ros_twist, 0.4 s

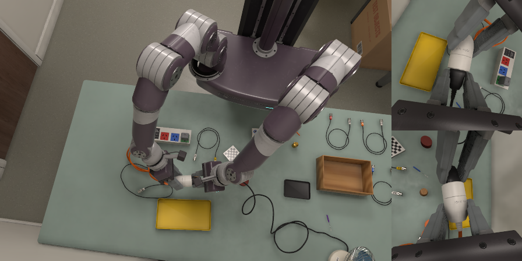R 472 -189 220, 25 52 -82, 83 32 45, 39. L 453 -125 219, 14 -53 -84, -94 -34 6, 27. Base. Camera 579 -98 1175, -30 -8 -95, -25 97 0

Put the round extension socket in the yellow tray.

right_twist: {linear: {x: 0.000, y: 0.000, z: 0.000}, angular: {x: 0.00, y: 0.00, z: 0.00}}
right_gripper: {position: 0.001}
left_twist: {linear: {x: -0.010, y: 0.026, z: 0.000}, angular: {x: 0.00, y: 0.00, z: 0.00}}
left_gripper: {position: 0.018}
cmd_vel: {linear: {x: 0.000, y: 0.000}, angular: {z: 0.000}}
